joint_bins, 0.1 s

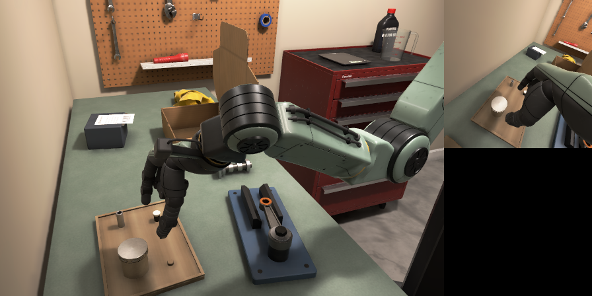R joints -14 35 82 -39 -95 85, 774 37 126, 34 4 -94, 24 -97 4, 46, tips 20 11 149, 20 101 150, 8 53 90, -13 48 80. Torso joints 652. Base. Camera 778 497 490, -23 -85 -47, -97 25 1

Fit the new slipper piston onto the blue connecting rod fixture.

127 136 109 127 129 143 102 128 128 128 128 128 128 128 128 128 128 128 128 128 128 128 128
